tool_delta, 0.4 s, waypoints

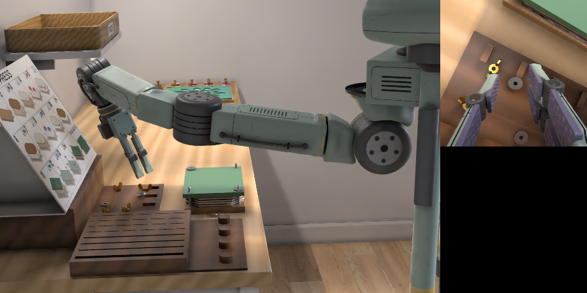R -215 514 1705, 35 94 3, 44 -14 -89, 35. Base. Camera 587, -1 27 96, 100 3 0

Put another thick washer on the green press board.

R479501516494504512500 B500500500
